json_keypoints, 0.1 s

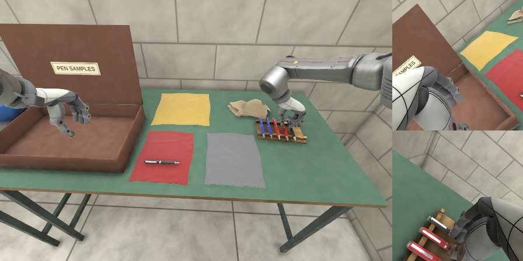R 649 -467 877, -2 -5 -100, -26 -97 5, 13, tips 16 36 134, 25 65 135, 7 66 135, -11 43 71. L 552 291 1033, 0 0 -100, -97 26 0, 39, tips 14 -23 134, 25 -78 136, 6 -78 135, -11 -79 131. Base. Camera 135 -10 1372, 72 -9 -69, -12 -99 0
{"right": {"points": [650.9, -461.0, 996.7, 653.1, -450.7, 876.0, 644.6, -482.8, 877.7], "thumb": [16.1, 35.9, 134.2], "index": [25.5, 65.1, 135.5], "middle": [6.9, 65.5, 135.4], "ring": [-11.1, 43.5, 71.1]}, "left": {"points": [552.6, 291.2, 1152.6, 523.7, 298.5, 1032.6, 581.0, 283.2, 1032.5], "thumb": [14.1, -22.9, 133.8], "index": [24.7, -78.4, 135.6], "middle": [6.3, -78.4, 135.3], "ring": [-11.2, -79.3, 131.3]}, "base": [0.0, 0.0, 0.000]}

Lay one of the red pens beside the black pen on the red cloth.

{"right": {"points": [650.8, -460.8, 993.0, 653.4, -449.4, 872.3, 644.2, -483.8, 874.1], "thumb": [15.4, 34.6, 134.0], "index": [25.5, 66.2, 135.5], "middle": [6.9, 66.7, 135.5], "ring": [-11.1, 43.5, 71.2]}, "left": {"points": [552.6, 291.1, 1152.6, 523.5, 298.5, 1032.7, 581.1, 283.1, 1032.6], "thumb": [14.3, -22.6, 133.6], "index": [24.7, -79.0, 135.3], "middle": [6.3, -78.3, 135.3], "ring": [-11.3, -80.0, 131.3]}, "base": [0.1, 0.1, 0.000]}
